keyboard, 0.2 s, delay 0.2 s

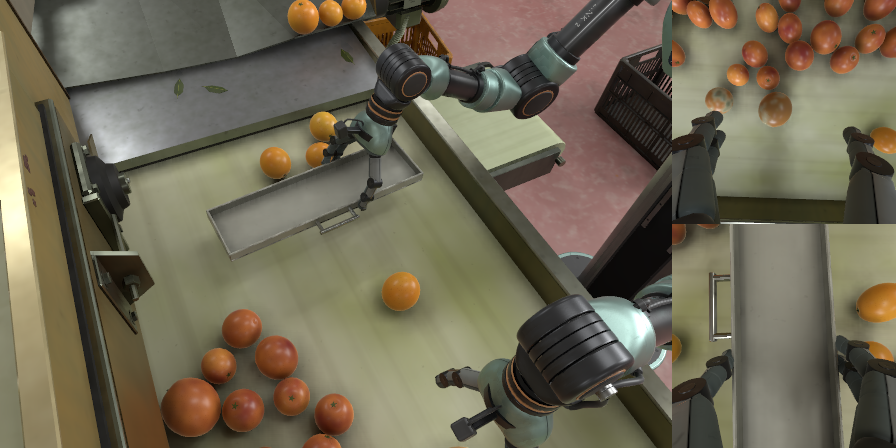R 22 771 648, -37 90 -21, -49 0 87, 103, tips 0 -60 147, 12 60 147, -12 60 147. L 169 664 161, -14 99 -7, -42 0 91, 126, tips 0 75 145, 12 -74 147, -12 -74 147. Camera 874, 0 82 58, 100 0 0

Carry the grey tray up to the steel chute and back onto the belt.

R> a24 r3 w34 i3 e2 l2 x15
